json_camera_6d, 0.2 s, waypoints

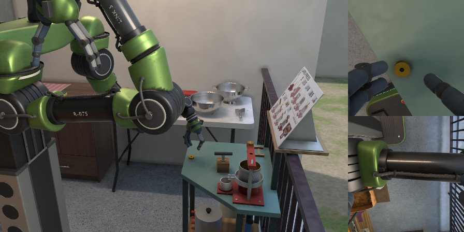R -247 -123 767, 1 92 40, 98 7 -19, 126, tips 0 -75 146, 12 74 147, -12 74 147. L 108 161 1840, 2 92 39, 76 24 -60, 44, tips 0 31 145, 12 -30 147, -12 -30 146. Base. Camera 1762, -1 -92 -40
{"right": {"position": [-0.247, -0.123, 0.767], "rotation": [0.200, -0.394, 0.897, 0.980, 0.073, -0.187], "gripper": 0.126, "thumb": [0.000, -0.075, 0.146], "index": [0.012, 0.074, 0.147], "middle": [-0.012, 0.074, 0.147]}, "left": {"position": [0.108, 0.161, 1.840], "rotation": [0.651, -0.310, 0.693, 0.759, 0.244, -0.603], "gripper": 0.044, "thumb": [0.000, 0.031, 0.145], "index": [0.012, -0.030, 0.147], "middle": [-0.012, -0.030, 0.146]}, "base": [0.000, 0.000, 0.000]}

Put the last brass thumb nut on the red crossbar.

{"right": {"position": [-0.247, -0.123, 0.767], "rotation": [0.200, -0.394, 0.897, 0.980, 0.072, -0.187], "gripper": 0.126, "thumb": [0.000, -0.075, 0.146], "index": [0.012, 0.074, 0.147], "middle": [-0.012, 0.074, 0.147]}, "left": {"position": [0.105, 0.173, 1.849], "rotation": [0.650, -0.315, 0.692, 0.760, 0.246, -0.601], "gripper": 0.044, "thumb": [0.000, 0.031, 0.145], "index": [0.012, -0.030, 0.147], "middle": [-0.012, -0.030, 0.146]}, "base": [0.000, 0.000, 0.000]}
